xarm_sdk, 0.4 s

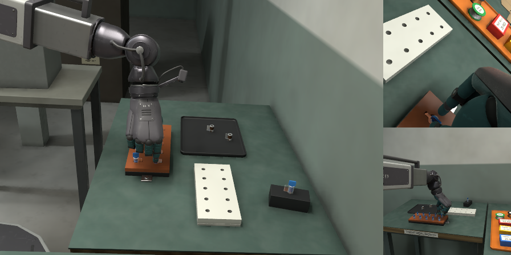R 590 -264 46, 6 29 -96, -12 -95 -29, 0, tips 21 34 123, 21 61 122, 6 29 74, -8 26 66, -18 29 66. Base. Camera 449 -970 495, 27 84 -46, 96 -28 7
arm.set_servo_cartesian([590.0, -263.7, 46.2, -163.0, -1.5, -7.7])
arm.set_gripper_position(0)
arm.move_thumb(21.1, 34.3, 122.9)
arm.move_index(21.0, 60.7, 122.4)
arm.move_middle(5.5, 28.6, 74.0)
arm.move_ring(-7.5, 26.2, 66.2)
arm.move_little(-18.5, 28.7, 65.9)
base.move(0.0, 0.0, 0.0)

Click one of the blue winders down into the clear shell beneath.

arm.set_servo_cartesian([595.0, -242.7, 61.8, -162.8, -1.0, -8.5])
arm.set_gripper_position(1)
arm.move_thumb(21.0, 34.4, 122.9)
arm.move_index(20.9, 61.6, 123.0)
arm.move_middle(5.5, 28.5, 73.9)
arm.move_ring(-8.4, 25.6, 68.1)
arm.move_little(-16.2, 29.1, 64.5)
base.move(-0.1, 0.0, 0.0)
